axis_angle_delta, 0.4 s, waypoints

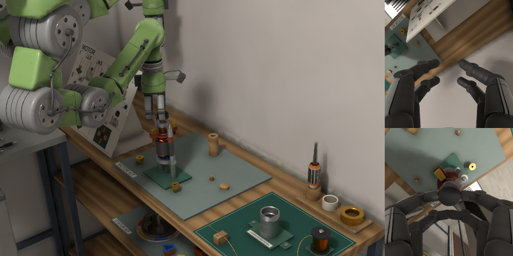R 424 -43 208, 0 0 -100, -57 -82 0, 29, tips 18 -21 131, 18 24 130, -18 5 130, -18 -5 130. L 608 224 335, 0 0 -100, 58 81 0, 33, tips 18 25 146, 18 -24 146, -18 -25 147, -18 24 147. Base. Camera -329 -1300 927, 51 73 -46, 81 -59 -5

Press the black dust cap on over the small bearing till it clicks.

right position: -0.1 0.0 -0.5; gripper: 1.4; thumb: 0.0 2.3 -1.5; index: 0.0 -3.2 -2.3; middle: 0.0 -2.9 -2.5; ring: 0.0 2.8 -2.6
left position: -0.1 0.0 0.1; rotation: -0.75 -0.65 0.11 0.1; gripper: 3.3; thumb: 0.0 0.1 0.0; index: 0.0 -0.1 0.0; middle: 0.0 0.1 0.0; ring: 0.0 -0.1 0.0
base: 0.0 0.0 0.0
